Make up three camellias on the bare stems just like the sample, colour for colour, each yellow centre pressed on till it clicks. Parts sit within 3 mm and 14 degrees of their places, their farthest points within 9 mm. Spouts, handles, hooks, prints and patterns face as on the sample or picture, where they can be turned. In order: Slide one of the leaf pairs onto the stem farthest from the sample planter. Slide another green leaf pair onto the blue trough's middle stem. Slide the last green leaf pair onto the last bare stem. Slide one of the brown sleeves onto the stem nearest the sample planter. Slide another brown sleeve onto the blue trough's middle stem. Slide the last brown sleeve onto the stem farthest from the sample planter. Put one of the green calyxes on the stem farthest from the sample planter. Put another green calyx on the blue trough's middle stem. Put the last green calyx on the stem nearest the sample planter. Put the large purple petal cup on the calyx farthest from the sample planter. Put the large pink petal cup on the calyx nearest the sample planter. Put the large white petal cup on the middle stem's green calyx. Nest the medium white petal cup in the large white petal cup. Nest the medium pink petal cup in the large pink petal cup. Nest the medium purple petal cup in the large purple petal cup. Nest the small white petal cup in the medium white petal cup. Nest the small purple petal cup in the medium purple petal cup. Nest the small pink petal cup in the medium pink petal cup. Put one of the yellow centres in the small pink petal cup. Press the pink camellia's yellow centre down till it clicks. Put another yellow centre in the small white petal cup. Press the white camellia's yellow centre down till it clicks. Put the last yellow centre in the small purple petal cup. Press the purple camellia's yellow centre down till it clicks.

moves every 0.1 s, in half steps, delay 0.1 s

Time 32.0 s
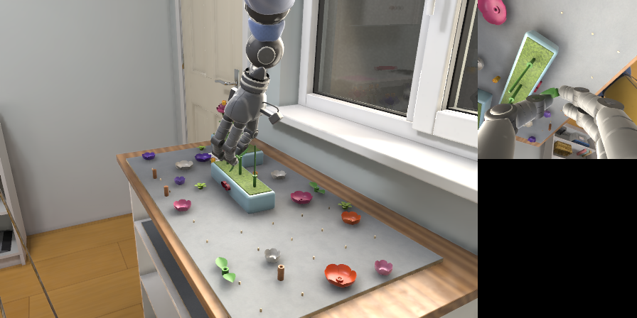C521 R499578462476594523442505419011t500482677i515510677m485520678e511455342

R488518486500480476500
R488516486502480474500
R488518486502480474500e498500494
R488518486504480476500e496502490
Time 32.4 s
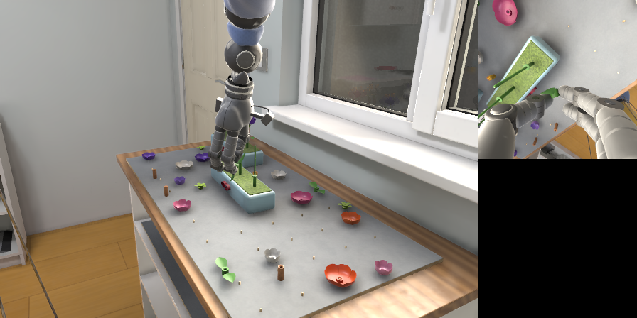C521 R498582459491597521457515411011t500482677i515510677m485520678e512455342

R490518486504480476500
R490518484506480474500
R490518484506480476500
R490520484506480476500
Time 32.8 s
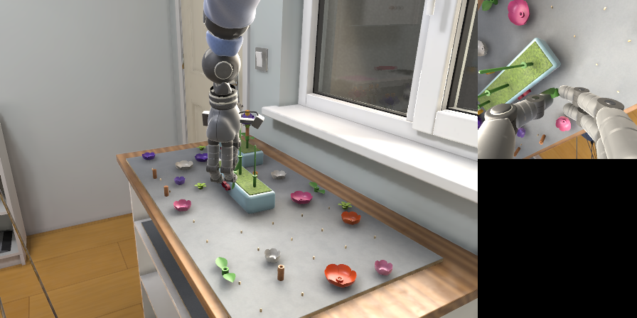C521 R496587455507597525477526406011t500482677i515510677m485520678e511457338

R490520486508480476500
R488520486510480476500
R490520486512480478500
R490520486512480478500e468562422
